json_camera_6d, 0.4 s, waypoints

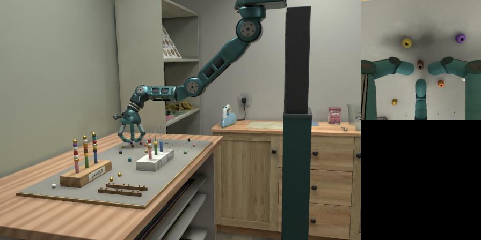R -231 107 1682, 3 99 16, 81 -12 57, 25, tips 0 -21 136, 18 10 136, -18 10 137. Base. Camera 405, -3 -99 -16
{"arm": {"position": [-0.231, 0.107, 1.682], "rotation": [-0.580, -0.113, 0.807, 0.814, -0.115, 0.569], "gripper": 0.025, "thumb": [0.000, -0.021, 0.136], "index": [0.018, 0.010, 0.136], "middle": [-0.018, 0.010, 0.137]}, "base": [0.000, 0.000, 0.000]}

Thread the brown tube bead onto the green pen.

{"arm": {"position": [-0.232, 0.136, 1.686], "rotation": [-0.580, -0.113, 0.807, 0.814, -0.116, 0.569], "gripper": 0.025, "thumb": [0.000, -0.021, 0.136], "index": [0.018, 0.010, 0.136], "middle": [-0.018, 0.010, 0.136]}, "base": [0.000, 0.000, 0.000]}
